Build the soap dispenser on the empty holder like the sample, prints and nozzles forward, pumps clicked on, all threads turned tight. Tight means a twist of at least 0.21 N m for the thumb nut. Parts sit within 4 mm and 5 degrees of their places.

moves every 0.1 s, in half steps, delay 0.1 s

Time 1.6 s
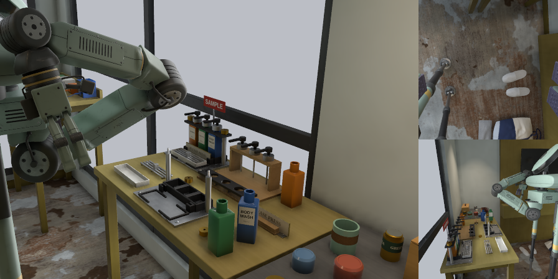C518 R438569429529595492545479413120e473545499

hold
B500500505
B500500519
B500500537
B500500553
B500500560
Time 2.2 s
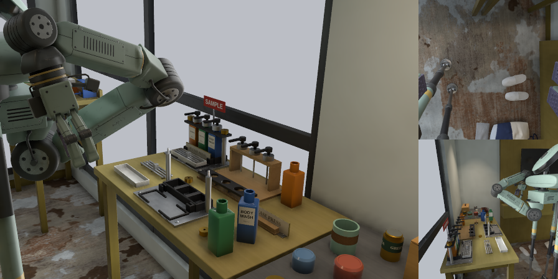C518 R440569435530595494551479417120e470545505

B500500561
B500500554
B500500542
B500500524
hold
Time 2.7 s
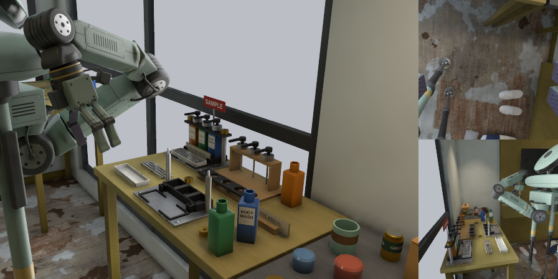C518 R443569452530595499566478428120e459545528

hold
hold
hold
hold
R516494491489498494460
R535488480478496490460e502514520
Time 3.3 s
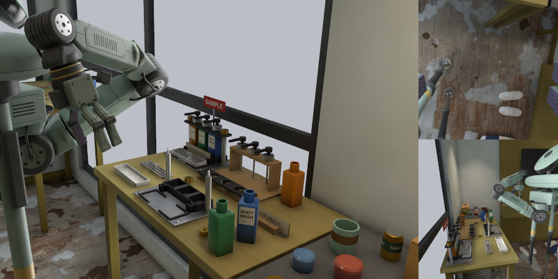C518 R443569453530595500566479428120e458545529

R558480469464494483460e492514542
R576472459454494475460e486518557
R589460457445494470460e493534557
R592452461444494467465
R580452471453496471500
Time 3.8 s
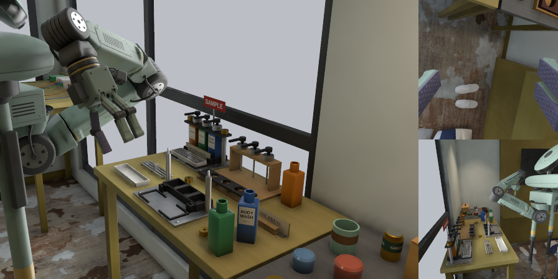C518 R461562443549581468561441447089e457553542

R559458483464498475500
R546462491471498479500
R544462496473498480500
R551448501471500475500
R560432504467500467500
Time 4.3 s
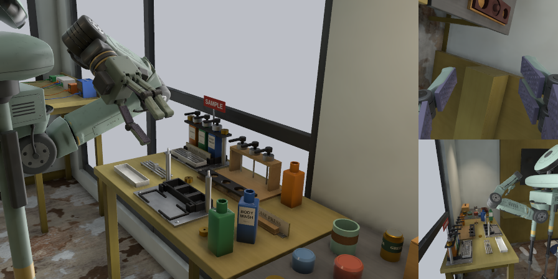C518 R476551440565556448547417469068e458562548

R557426512468500465500
R545432516472500467500
R534444518478500471500
R526452518483500475500
R524446523484500473500
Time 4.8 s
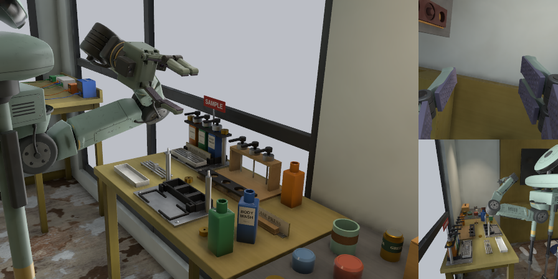C518 R487535444575525439524403490068e457572553

R527434533480500465500
R525426543481500459500
R518426545484500456500
R509440539488500462500
R503452533492500469500
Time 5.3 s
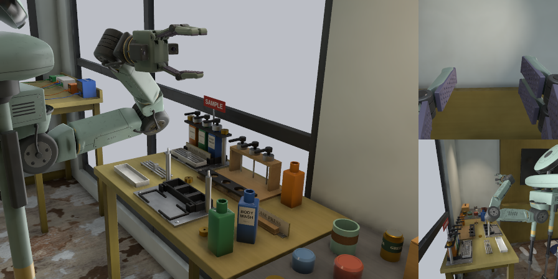C518 R493518452578492438493400504068e455582559

R501456534494498470500
R495452543496498463500
R488450551501500456500
R481452553504500453500
R481464542506498460500
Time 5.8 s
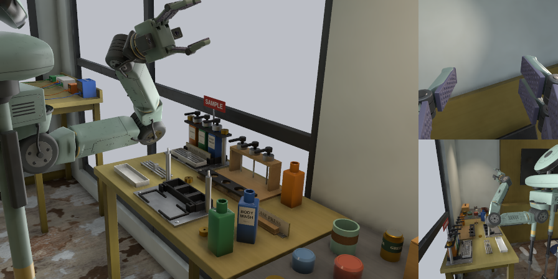C518 R492506463571465439461408508068e451592564

R481480529507498469500
R479488529511498468500
R474492531517498464500
R469500534522498461500
R468510529528498463500
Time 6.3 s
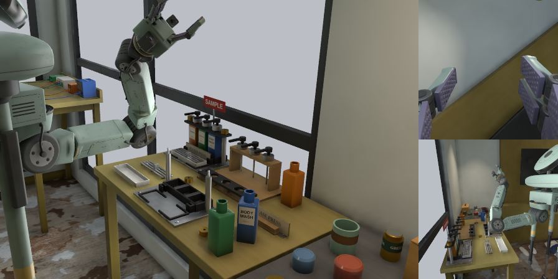C518 R487500472557449435432426498068e442597573

R475518523525498471500
R479522516523498476500
R479534516530498477500
R478546520538496475500
R480558527542496479500
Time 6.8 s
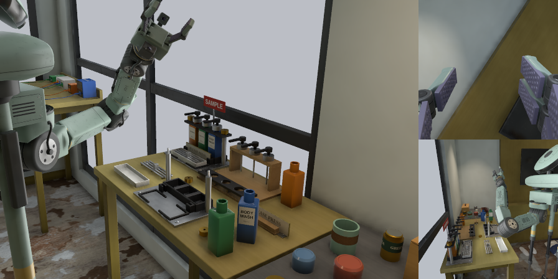C518 R480505478545452424416450482068e413584589

R485566524542496483500
R491560518536498489500
R493550514530498494500
R491554518532498494500
R489570526538498494500e441464475
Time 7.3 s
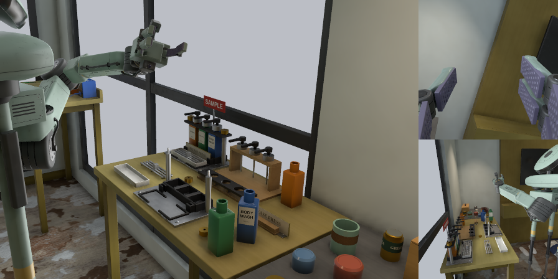C518 R476521485543475413411472464068e373554585

R489586536546498497500e442478479
R487594544549496498500e447488481
R489584543544496501500e458496487
R492568535535498502500e472504496
R493554531528498504500e482504496
